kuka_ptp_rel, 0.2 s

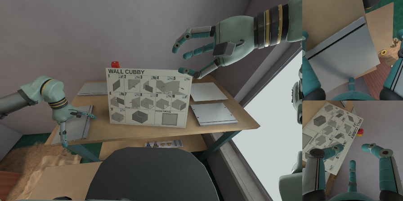R joints 91 44 -36 131 -117 100 -139, 407 -85 1177, 50 69 -52, 71 3 71, 50, tips 0 -33 146, 29 17 147, -29 17 147. L joints 78 73 -81 111 -126 120 -167, 364 405 823, -21 -3 -98, -94 -27 21, 142, tips 0 103 133, 87 -53 133, -86 -54 134. Torso joints 261. Base. Head 1 45. Camera 105 2 1299, 71 2 -71, 2 -100 0

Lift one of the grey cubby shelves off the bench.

R: PTP_REL {A1 0.00, A2 -0.05, A3 -0.06, A4 -0.05, A5 -0.05, A6 -0.01, A7 -0.01}
R: GRIP(50.0)
L: PTP_REL {A1 -0.02, A2 -0.02, A3 -0.02, A4 -0.09, A5 0.01, A6 -0.02, A7 -0.06}
L: SET_middle({middle_x -1.1, middle_y -0.2, middle_z -0.5})
